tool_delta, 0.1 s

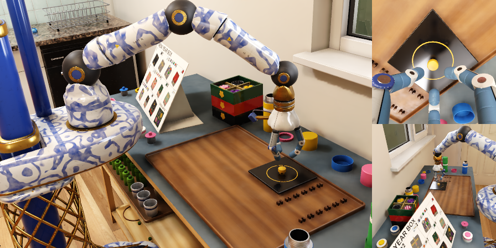R 243 635 1073, 0 100 0, 73 0 68, 36, tips 0 -26 146, 23 13 147, -22 13 146. Base. Camera 725, -4 43 90, 100 8 0

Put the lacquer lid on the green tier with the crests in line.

R502498529500500500499t500500500i500500500m500500500 B500500500
